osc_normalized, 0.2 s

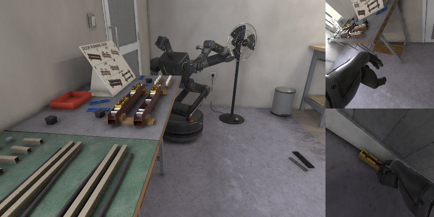R 276 -371 37, -3 6 -100, 42 -91 -6, 0, tips 33 78 95, 29 110 121, 5 40 64, -10 38 59, -22 38 55. L 351 400 856, 0 -1 -100, -98 18 0, 33, tips 15 -23 124, 24 -71 125, 6 -71 125, -10 -40 66, -22 -39 60. Base. Camera 1736 1179 1196, -71 -59 -38, -63 78 -3

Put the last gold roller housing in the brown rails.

[-0.100, 0.021, 0.009, 0.037, 0.014, -0.051, 1.00, 0.000, 0.000, 0.000, -0.007, -0.001, -0.001, 0.000, 0.000, 0.000, 0.000, 0.000, 0.000, 0.000, 0.000, 0.000, 0.000, 0.000, 0.000, 0.000, 0.000, 0.000, 0.30, 0.000, 0.000, 0.000, 0.000, 0.000, 0.000, 0.000, 0.000, 0.000, 0.000, 0.000, 0.000, 0.000, 0.000, 0.000, 0.000, 0.000, 0.000]
